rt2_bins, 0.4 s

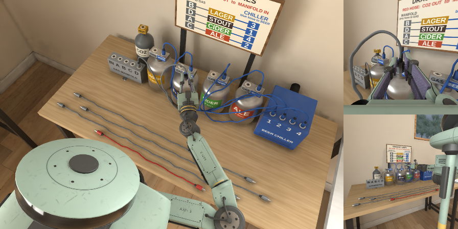R 748 26 1062, 86 49 11, 49 -87 6, 15. Base. Camera 65 -249 1950, 47 23 -85, 46 -89 1

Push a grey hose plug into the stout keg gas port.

0 178 164 131 125 152 64 255 128 128 128
